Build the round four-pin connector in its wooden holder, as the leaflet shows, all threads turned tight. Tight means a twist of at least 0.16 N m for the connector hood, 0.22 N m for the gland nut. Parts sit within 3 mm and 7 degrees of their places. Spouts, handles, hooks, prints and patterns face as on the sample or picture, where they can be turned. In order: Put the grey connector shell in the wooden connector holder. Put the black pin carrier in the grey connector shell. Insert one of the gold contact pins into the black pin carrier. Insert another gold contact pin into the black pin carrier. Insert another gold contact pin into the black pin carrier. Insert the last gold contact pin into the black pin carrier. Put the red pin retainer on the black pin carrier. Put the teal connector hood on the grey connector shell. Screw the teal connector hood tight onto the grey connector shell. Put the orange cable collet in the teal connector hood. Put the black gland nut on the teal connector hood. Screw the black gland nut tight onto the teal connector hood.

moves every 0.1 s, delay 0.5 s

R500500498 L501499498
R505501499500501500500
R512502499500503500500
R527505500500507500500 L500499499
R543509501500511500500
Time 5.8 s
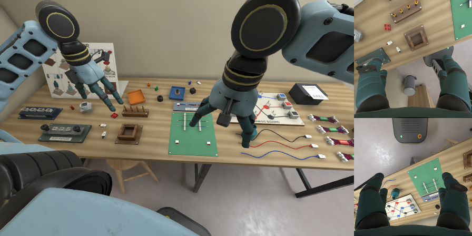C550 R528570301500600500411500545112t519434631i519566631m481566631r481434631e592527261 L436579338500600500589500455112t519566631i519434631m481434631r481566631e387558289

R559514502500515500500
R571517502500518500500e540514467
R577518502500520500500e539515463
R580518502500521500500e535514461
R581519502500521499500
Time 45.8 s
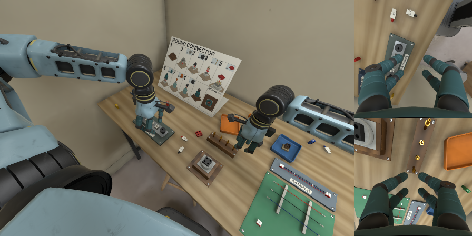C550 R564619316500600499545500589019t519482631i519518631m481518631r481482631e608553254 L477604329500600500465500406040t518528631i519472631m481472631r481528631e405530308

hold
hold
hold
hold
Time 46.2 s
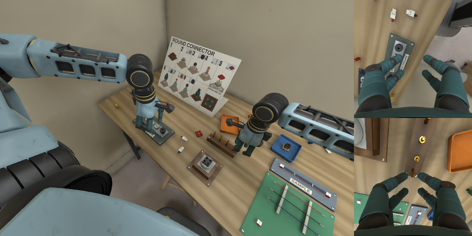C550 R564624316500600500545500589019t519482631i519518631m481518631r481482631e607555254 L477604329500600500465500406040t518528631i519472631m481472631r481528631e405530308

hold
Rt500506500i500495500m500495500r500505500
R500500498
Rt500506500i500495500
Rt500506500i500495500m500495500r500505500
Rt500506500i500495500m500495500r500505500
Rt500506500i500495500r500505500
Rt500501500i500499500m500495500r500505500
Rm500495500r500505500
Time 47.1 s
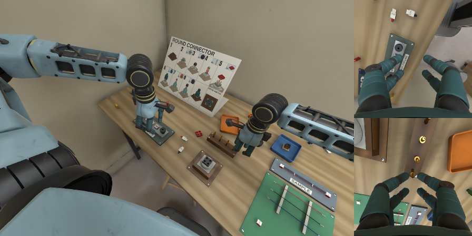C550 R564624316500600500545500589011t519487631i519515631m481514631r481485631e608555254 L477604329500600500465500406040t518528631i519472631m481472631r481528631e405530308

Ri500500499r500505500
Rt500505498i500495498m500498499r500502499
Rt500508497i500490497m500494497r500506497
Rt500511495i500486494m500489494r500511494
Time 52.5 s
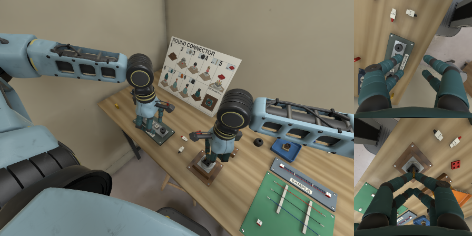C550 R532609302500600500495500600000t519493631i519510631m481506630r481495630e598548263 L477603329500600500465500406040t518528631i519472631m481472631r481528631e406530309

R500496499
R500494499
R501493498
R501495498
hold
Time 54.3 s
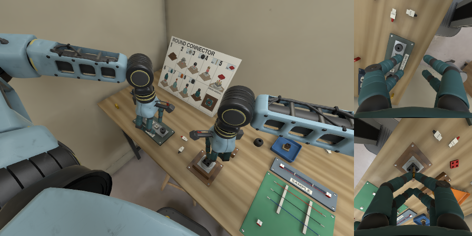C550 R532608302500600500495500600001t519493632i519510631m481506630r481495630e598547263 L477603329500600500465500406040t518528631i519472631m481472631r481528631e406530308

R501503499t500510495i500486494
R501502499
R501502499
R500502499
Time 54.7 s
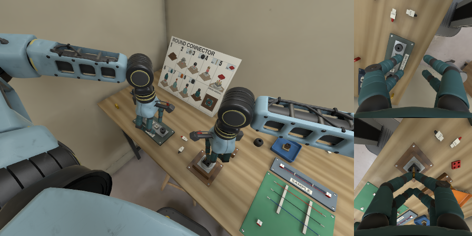C550 R532609301500600499495501600001t519493632i519510631m481506630r481495630e598548263 L477603329500600500465500406040t518528631i519472631m481472631r481528631e406530308

R500503499
R500505498
R500506498
R500507498
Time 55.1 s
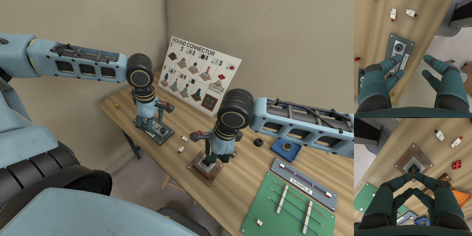C550 R532610301500600499495501600000t519494631i519510631m481506630r481495630e598548263 L477603329500600500465500406040t518528631i519472631m481472631r481528631e406530308

R500507499
R500507499
R500507499
R501506499
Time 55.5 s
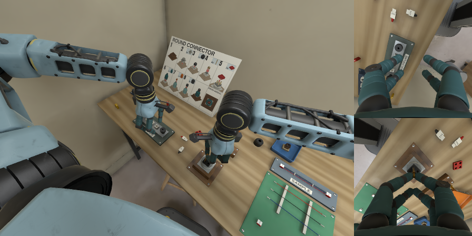C550 R532611301500600499495501600000t519494631i519510631m481506630r481495630e598549263 L477603329500600500465500406040t518528631i519472631m481472631r481528631e406530308

R501506499
R500506499
R500507499
R500507499
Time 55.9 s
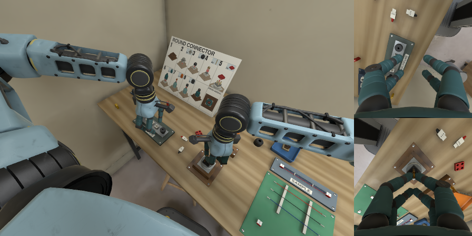C550 R532614301500600499495501600000t519494631i519510631m481506630r481495630e598550263 L477603329500600500465500406040t518528631i519472631m481472631r481528631e406530308

R500507499
R500507498
R500507498
R500507498
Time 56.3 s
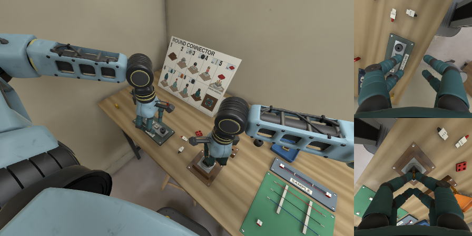C550 R532616301500600499495501600000t519494631i519510631m481506630r481495630e598551263 L477603329500600500465500406040t518528631i519472631m481472631r481528631e406530308

R501506499
R501506499
R501505499
hold
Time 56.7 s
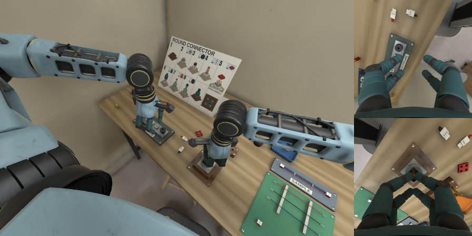C550 R532618301500600499495501600000t519494631i519510631m481506630r481495630e597553264 L477603329500600500465500406040t518528631i519472631m481472631r481528631e406530308

hold
hold
hold
Rt500504498i500492497m500495498r500505498
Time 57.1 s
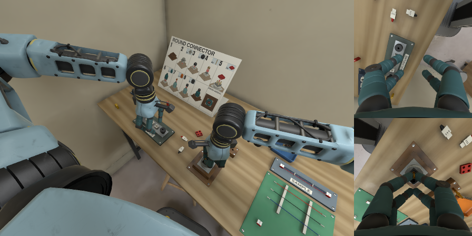C550 R532620301500600499495501600000t519494631i519510631m481506630r481495630e597554264 L477603329500600500465500406040t518528631i519472631m481472631r481528631e406530308

Rt500499500i500500501m500501500r500501500
Rt500498500i500502500m500502500r500498500
Rt500496500i500504500m500504500r500496500
Rt500493500i500506499m500505500r500494500
R500500499i500506499m500505500r500494500
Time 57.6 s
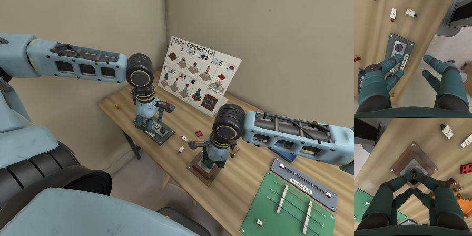C550 R532621301500600499495501600001t519494631i519511631m481506630r481495630e597554264 L477603329500600500465500406040t518528631i519472631m481472631r481528631e406530308

Ri500501500r500495501
Rm500503501
hold
Rr500498500
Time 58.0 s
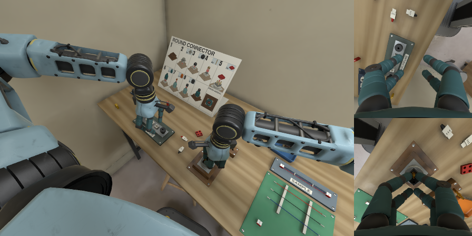C550 R532621301500600499495501600008t519489631i519514631m481510630r481491630e597554264 L477603329500600500465500406040t518528631i519472631m481472631r481528631e406530308

Ri500499500r500499500
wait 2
R500487498t500497500i500503500m500503500r500497500
R501476499
R507470504500502500500r500497500
R516474511500504500500e507486494
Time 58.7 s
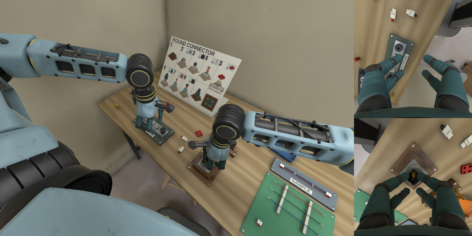C550 R532621301500600499495501600013t519485632i519515631m481514631r481486631e597554264 L477603329500600500465500406040t518528631i519472631m481472631r481528631e406530308

R532485523500509500500e508491493
R547496534500513500500e512498490
R557504542500515499500e510502491
R559508543501516499500e507505494 Le500500500
R550510536501513499500
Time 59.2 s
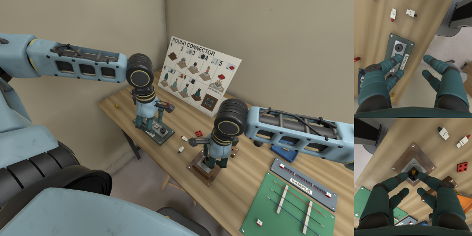C550 R533614302499600499496501600019t519482632i519517631m481517631r481483631e598551263 L477603329500600500465500406040t518528631i519472631m481472631r481528631e406530309

R536512526501510499500
R521519514
R510524506
R504524501501501500500
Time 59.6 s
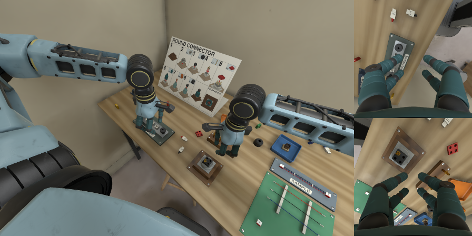C550 R547613313499600499509501600019t519482632i519518631m481517631r481483631e601550260 L477603329500600500465500406040t518528631i519472631m481472631r481528631e405530308

R501519499
hold
R500505499
hold
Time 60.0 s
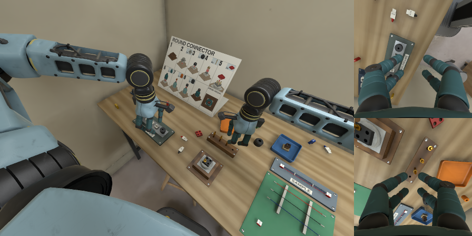C550 R558617322500600499520501598019t519482632i519518631m481517631r481483631e602553260 L477603329500600500465500406040t518528631i519472631m481472631r481528631e405530308

hold
hold
hold
hold
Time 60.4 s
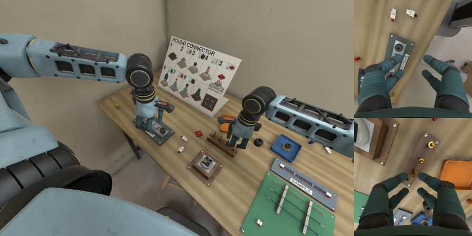C550 R558623322500600500521500598019t519482632i519518631m481517631r481483631e602556260 L477603329500600500465500406040t518528631i519472631m481472631r481528631e405530308

hold
Rt500506500i500494500m500494500r500505500
hold
Rt500506500r500505500
Rt500506500i500494500m500494500r500505500
Rt500506500i500494500m500494500r500505500
Rt500506500i500494500m500494500r500505500
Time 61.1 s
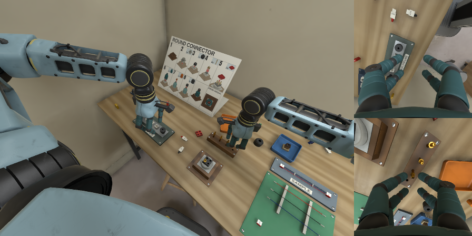C550 R558624322500600500520500598018t519483632i519517631m481517631r481483631e602556260 L477603329500600500465500406040t518528631i519472631m481472631r481528631e405530308

Rt500501500i500499500m500495500r500505500
Rt500501499r500505500
Rt500506498i500492497m500495498r500504498
Rt500509496i500487494m500490495r500509495
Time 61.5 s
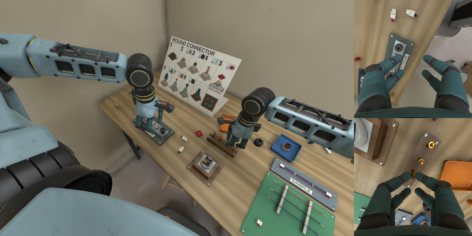C550 R558624322500600500521500598004t519490632i519511632m481510631r481489631e602556260 L477603329500600500465500406040t518528631i519472631m481472631r481528631e405530308

Rt500511495i500483492m500487492r500512493
hold
Rm500488494
Ri500484493
hold
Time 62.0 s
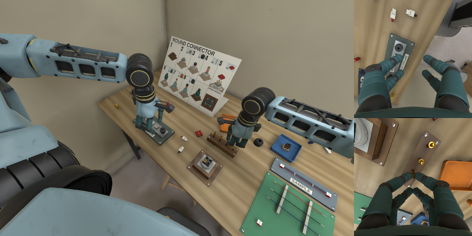C550 R559624322500600500521500598002t519492632i519510632m481506632r481493631e602556260 L477603329500600500465500406040t518528631i519472631m481472631r481528631e405530308

hold
R501487498
R501474498
R501463499e501481499
R499460498500499500500
R496468497500493500500
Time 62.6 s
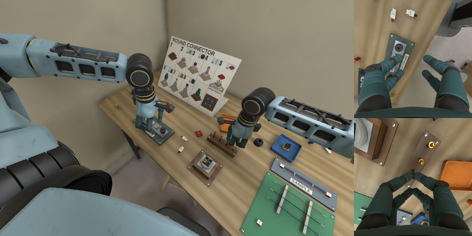C550 R558624322500600500521500598000t519493631i519510632m481505631r481494630e602556260 L477603329500600500465500406040t518528631i519472631m481472631r481528631e405530308

R492479493500485500500
R485486489500472500500
R478488484500459500500
R472487481500450500500
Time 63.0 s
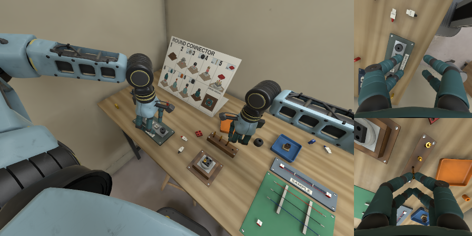C550 R559614322500600500520500598000t519493631i519510632m481505631r481494630e602551259 L477604329500600500465500406040t518528631i519472631m481472631r481528631e405530308

R469487479500445500500e494495505
R468487479500443500500e492492506
R469487479500442500500
R469487479500442500500
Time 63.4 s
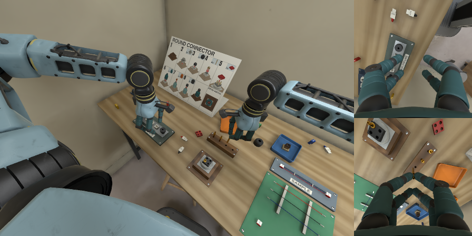C550 R555608319500600500495500600000t519493631i519510632m481505631r481494630e602549259 L477604329500600500465500406040t518528631i519472631m481472631r481528631e405530308

R469486478499443500500
R469487478499444500500
R471489480499446500500
R476499483500455500500e491500507
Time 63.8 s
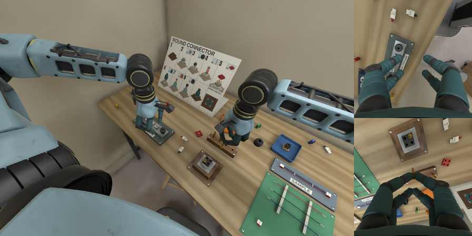C550 R544604313500600501437500578000t519493631i519510632m481505631r481494630e600546261 L477603329500600500465500406040t518528631i519472631m481472631r481528631e405530308

R482508487500467500500
R490515492500480500500
R495516495
R499512497
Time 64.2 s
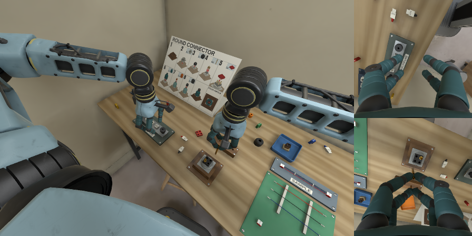C550 R534599307500600500403500525000t519493631i519510632m481505631r481494630e597546263 L477603329500600500465500406040t518528631i519472631m481472631r481528631e405530308

hold
R500502499500500501500
hold
hold
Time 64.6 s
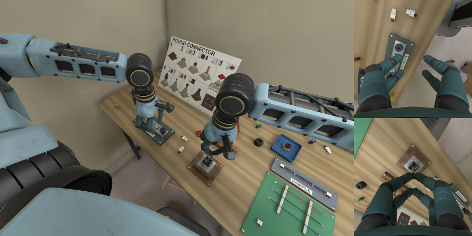C550 R530603304500600500400500495000t519493631i519510632m481505631r481494630e595547265 L477603329500600500465500406040t518528631i519472631m481472631r481528631e406530308

hold
hold
hold
hold
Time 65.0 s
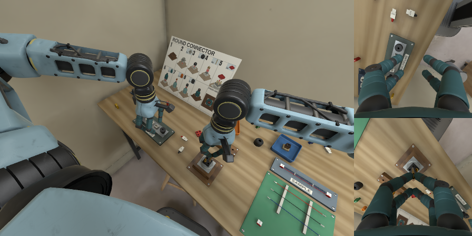C550 R530605304500600500400500494000t519493631i519510632m481505631r481494630e595548265 L477603329500600500465500406040t518528631i519472631m481472631r481528631e406530308

R500500498
R499501499
R498503499501500499500
R499505499
R499506498
R500507498t500509497i500483492
R501506498
R501505499
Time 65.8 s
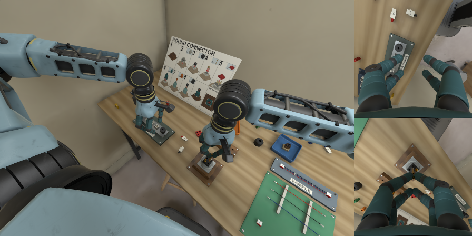C550 R529605304500600500400500495000t519493631i519510632m481505631r481494630e595548265 L477603329500600500465500406040t518528631i519472631m481472631r481528631e406530308

R501504499
R500503499
R500503499
hold
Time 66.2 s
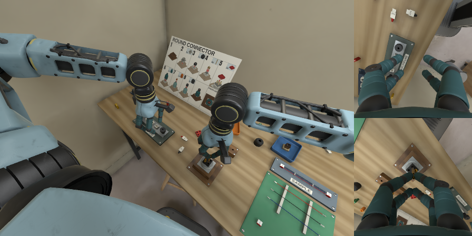C550 R529607304501600500400501495000t519493632i519509632m481505631r481494630e595549265 L477603329500600500465500406040t518528631i519472631m481472631r481528631e406530308

R501502499
R501503498
R501504498
R500499499
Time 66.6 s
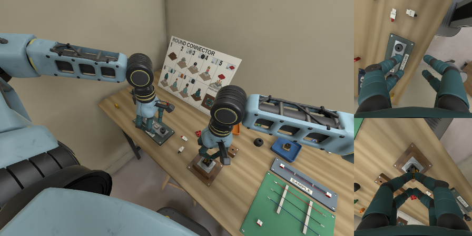C550 R529609304501600500400501495000t519493632i519509632m481505631r481494630e595550265 L477603329500600500465500406040t518528631i519472631m481472631r481528631e406530308

hold
hold
hold
hold
hold
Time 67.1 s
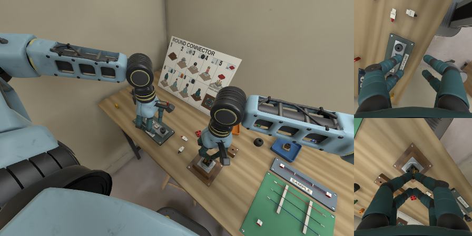C550 R529609304501600500400501495000t519493632i519509631m481505631r481494630e595550265 L477603329500600500465500406040t518528631i519472631m481472631r481528631e406530309

R501498498
R501496498
R500494499
R500493499
